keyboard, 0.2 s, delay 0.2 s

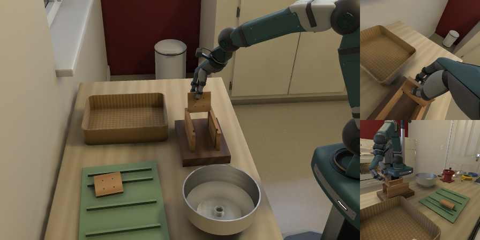R 66 695 1131, -25 89 -38, -26 31 91, 6, tips 16 32 125, 24 55 125, 4 52 122. Base. Camera 853, 1 58 82, 100 -1 0

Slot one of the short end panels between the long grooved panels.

> f3 s3 k1 x6
